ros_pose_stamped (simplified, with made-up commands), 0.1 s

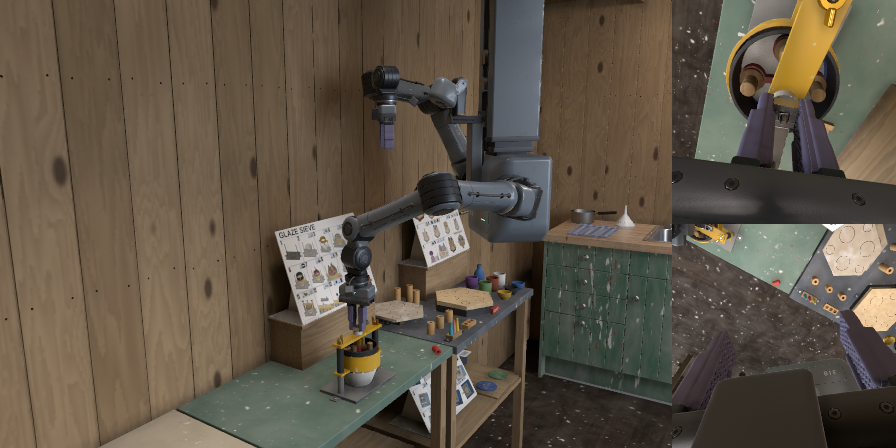R 392 5 693, 0 0 -100, 0 -100 0, 94. L 514 260 182, 0 0 -100, 87 -49 0, 20. Base. Camera 632 1813 774, -4 -98 -18, -100 4 -2
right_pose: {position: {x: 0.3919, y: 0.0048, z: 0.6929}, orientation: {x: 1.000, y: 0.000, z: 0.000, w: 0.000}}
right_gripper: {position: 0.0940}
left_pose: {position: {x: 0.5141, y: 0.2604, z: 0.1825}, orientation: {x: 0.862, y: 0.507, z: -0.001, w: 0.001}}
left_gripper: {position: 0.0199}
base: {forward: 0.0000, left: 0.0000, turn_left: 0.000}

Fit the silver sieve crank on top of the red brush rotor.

right_pose: {position: {x: 0.3919, y: 0.0049, z: 0.6932}, orientation: {x: 1.000, y: 0.000, z: 0.000, w: 0.000}}
left_pose: {position: {x: 0.5139, y: 0.2603, z: 0.1825}, orientation: {x: 0.883, y: 0.469, z: -0.001, w: 0.001}}
left_gripper: {position: 0.0000}
base: {forward: -0.0001, left: 0.0000, turn_left: 0.000}
